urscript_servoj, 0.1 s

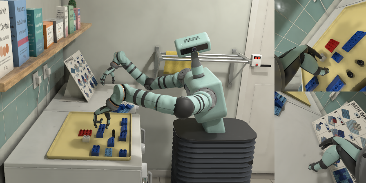R joints 65 48 17 72 99 -129 16, 639 -413 927, -1 0 -100, 86 51 -1, 64, tips 13 1 104, 18 78 105, 3 78 105. L joints 90 88 -65 99 101 -70 52, 619 338 928, 0 0 -100, -100 10 0, 24, tips 13 -14 105, 13 -64 106, 5 -37 62. Torso joints 126. Base. Camera 497 1695 1527, -3 -95 -30, -100 2 4
servoj([1.1395, 0.8376, 0.2960, 1.2616, 1.7217, -2.2504, 0.2808]) # right
rq_move(52) # right
set_thumb([0.013, 0.001, 0.104]) # right
set_index([0.018, 0.078, 0.105]) # right
set_middle([0.003, 0.078, 0.105]) # right
servoj([1.5784, 1.5351, -1.1270, 1.7306, 1.7609, -1.2293, 0.9130]) # left
rq_move(181) # left
set_thumb([0.013, -0.014, 0.105]) # left
set_index([0.013, -0.064, 0.106]) # left
set_middle([0.005, -0.037, 0.062]) # left
set_torso([0.126])
set_base([0.000, 0.000, 0.0000])

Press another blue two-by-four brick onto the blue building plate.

servoj([1.1384, 0.8362, 0.2958, 1.2606, 1.7186, -2.2488, 0.2786]) # right
rq_move(51) # right
set_thumb([0.012, 0.000, 0.104]) # right
set_index([0.018, 0.077, 0.106]) # right
set_middle([0.003, 0.077, 0.105]) # right
servoj([1.5194, 1.5853, -1.1217, 1.6136, 1.8139, -1.1552, 0.7373]) # left
set_thumb([0.012, -0.014, 0.105]) # left
set_index([0.013, -0.064, 0.105]) # left
set_base([0.000, 0.000, 0.0001])
